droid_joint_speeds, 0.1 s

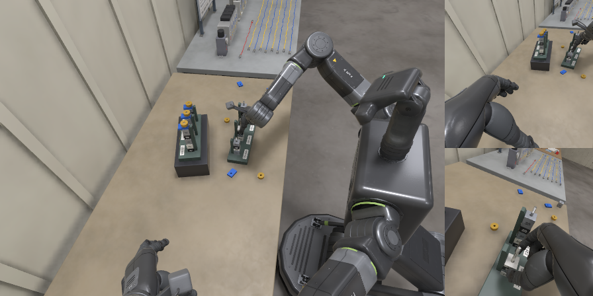R joints 131 19 -117 103 -94 97 -18, 533 -133 99, 34 6 -94, 17 -98 0, 18, tips 16 22 124, 16 67 126, 6 44 68, -10 42 60, -22 40 54. L joints 133 63 -75 45 115 -116 -17, 436 484 334, -22 -37 -90, -87 50 0, 96, tips 15 12 123, 21 -106 124, 4 -106 125, -13 -107 122, -28 -104 102. Torso joints 190. Base. Camera 257 557 871, 31 -56 -77, -91 -40 -8

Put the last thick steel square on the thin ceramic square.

[0.17, 0.39, -0.02, 0.48, 0.02, 0.09, 0.14, 0.71, 0.000, 0.011, 0.000, 0.000, 0.000, 0.000, 0.000, -0.001, 0.014, 0.000, 0.000, 0.013, 0.000, 0.000, 0.000, 0.00, 0.00, 0.00, 0.01, 0.00, 0.00, 0.01, 0.00, 0.000, 0.000, 0.000, 0.000, 0.000, 0.000, 0.000, 0.000, 0.000, 0.000, 0.000, 0.000, 0.000, 0.000, 0.000, 0.000, 0.000, 0.000, 0.00]
